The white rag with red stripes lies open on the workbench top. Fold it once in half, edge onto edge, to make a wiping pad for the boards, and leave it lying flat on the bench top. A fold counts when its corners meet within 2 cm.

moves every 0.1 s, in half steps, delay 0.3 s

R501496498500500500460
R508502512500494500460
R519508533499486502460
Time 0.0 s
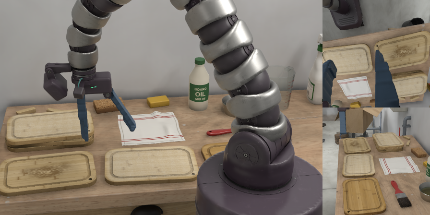C526 R444688582499600501401499486116e479567559

R529514556498478503460
R535518574499470504470
R538522584499466504500
R538524584499466504500
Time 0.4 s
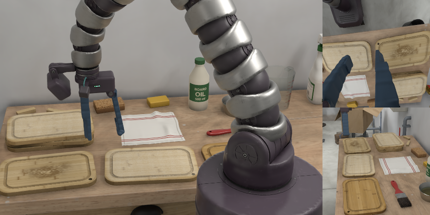C526 R449691591498600499404498473049e482569566

R539528582500466503500
R539532580500464503500
R537534578500464503500
R537538578500466503500
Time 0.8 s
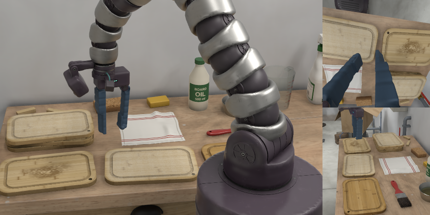C526 R457698610496600496414495449043e491577584

R535548574500466503500
R532556569502466504500
R524554550502472504500
R513542526502480501500
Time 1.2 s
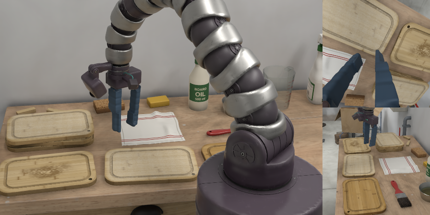C526 R464706625495600493428492431043e496588597

R505526507503488500500
R500510500
hold
hold
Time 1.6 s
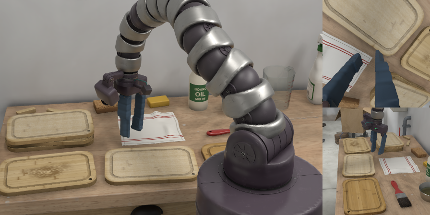C526 R467717632495600492441490420043e496598603

hold
hold
R502494497
R502492497
hold
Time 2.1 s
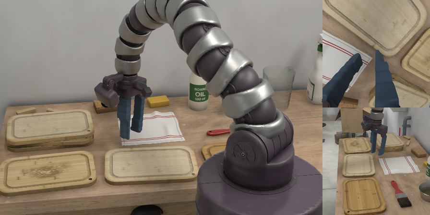C526 R467717633495600493441491420043e496598603

hold
hold
R503498500
R502500501
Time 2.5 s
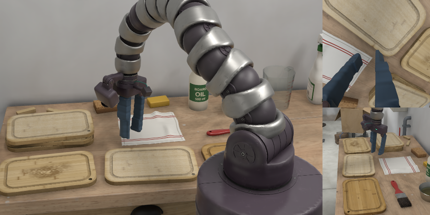C526 R467716632495600493441491420043e496598603

R499504504
R499506504
R499506504
R499506504
R500506503
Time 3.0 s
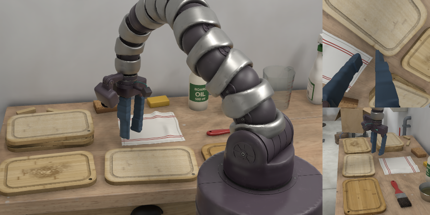C526 R467717633495600493441491420043e495599603

R500506503
R500506503
R499508504
R499508504
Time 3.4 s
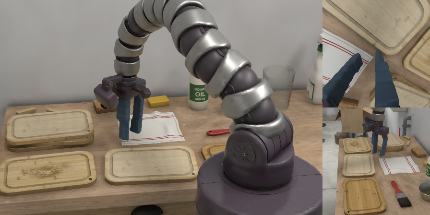C526 R466719635495600493441491420043e494602604

R499506504
R498502506
R498502506
R498504506
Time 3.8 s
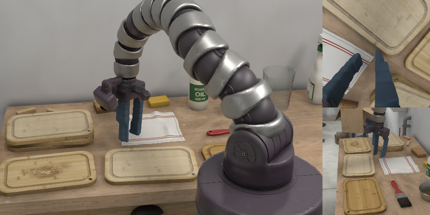C526 R466722636495600492441491420043e493604605

R498506506
R498506506
R501506506
R502506504
